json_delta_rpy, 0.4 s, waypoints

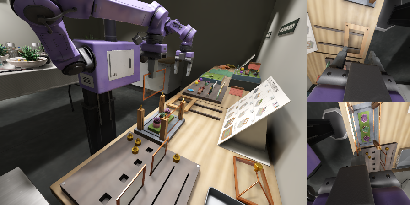R 380 -76 246, 1 -1 -100, 100 2 1, 2. L 392 235 206, 0 0 -100, -100 -2 0, 67. Base. Camera 689 -560 392, -47 77 -43, 84 54 7

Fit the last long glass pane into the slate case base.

{"right": {"position": {"x": -9.5, "y": 9.3, "z": -39.3}, "rotation": {"roll": 0.4, "pitch": 0.3, "yaw": 0.6}, "grip": 0.00}, "left": {"position": {"x": 0.6, "y": -0.7, "z": -0.4}, "rotation": {"roll": 0.1, "pitch": -0.3, "yaw": -0.1}}}
